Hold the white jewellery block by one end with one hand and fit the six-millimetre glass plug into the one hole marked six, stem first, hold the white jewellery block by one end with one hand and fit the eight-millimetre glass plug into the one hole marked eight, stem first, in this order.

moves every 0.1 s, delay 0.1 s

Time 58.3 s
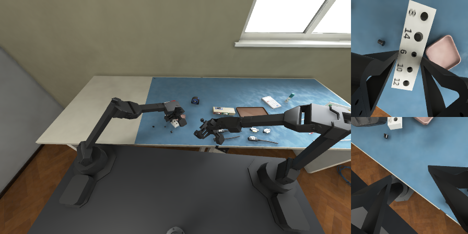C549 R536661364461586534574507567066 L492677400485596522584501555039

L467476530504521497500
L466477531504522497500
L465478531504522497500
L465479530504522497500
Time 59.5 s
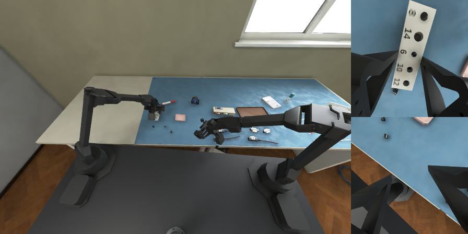C549 R536661364461585534574507567066 L460680419502597526599502487039

L489507511501507498500
L494512507501504499500
L498516505
L500511504
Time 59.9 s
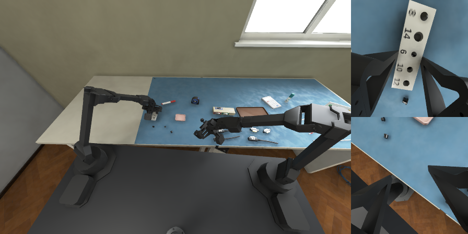C549 R536661364461585534574507567066 L456684421505597525598501479039

L500504504501501499521
hold
L500496504
hold
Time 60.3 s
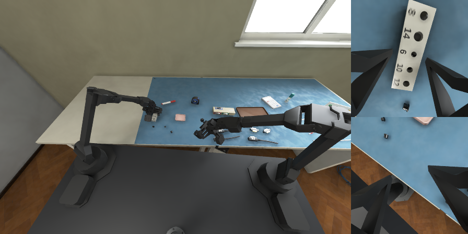C549 R536661364461585534574507567066 L456687421505597525597501478060

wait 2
L501488505503500498506
L502479504504500498500
L502466502505501497500
L503451499507501495500
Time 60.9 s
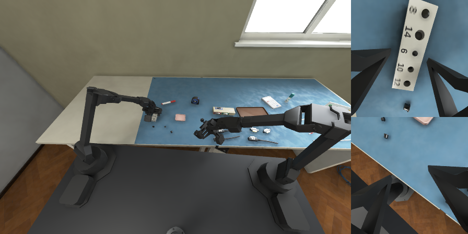C549 R536661364461586534574507567066 L456687420505597525597501477066

L502440489508502494500
L498437477
L495441466505503496500
L493448459504504497500
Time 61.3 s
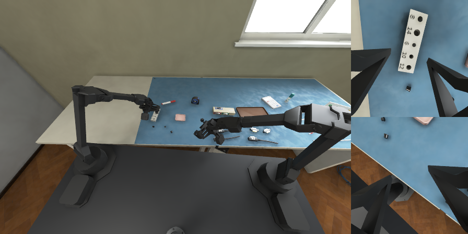C549 R536661364461586534574507567066 L454674416508595529597499476066

L492459459
L492468463502503498500
L494476473
L496481483502502498500
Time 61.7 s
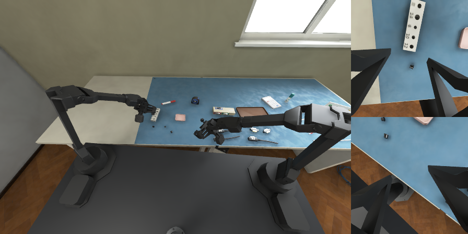C549 R536661364461586534574507567066 L451664403510595530596499473066

L499485491
hold
hold
hold
